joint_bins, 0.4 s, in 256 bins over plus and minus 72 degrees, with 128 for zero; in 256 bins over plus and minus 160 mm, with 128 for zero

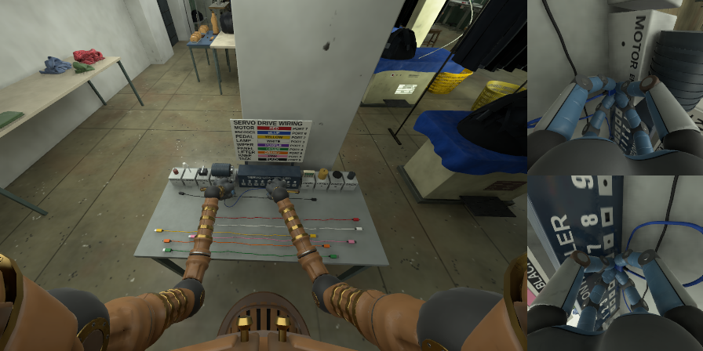R joints -10 9 -9 84 -14 -51 -109, 782 -74 55, 70 2 -71, -49 74 -46, 11, tips 0 -14 174, 17 -5 176, -4 17 176, -11 0 172. L joints 8 7 -9 86 5 -49 -137, 792 223 54, 70 -6 -72, 54 70 46, 11, tips 0 14 174, 17 5 176, -4 -17 177, -11 0 173. Torso joints 533. Base. Head 0 50. Camera 112 1 973, 64 0 -77, 0 -100 0

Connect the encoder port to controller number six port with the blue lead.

128 128 128 128 128 128 128 0 128 128 128 128 128 128 128 128 128 128 128 128 128 128 128 127 128 128 128 0 128 128 128 128 128 128 128 128 128 128 128 128 128 128 128 128 128 128
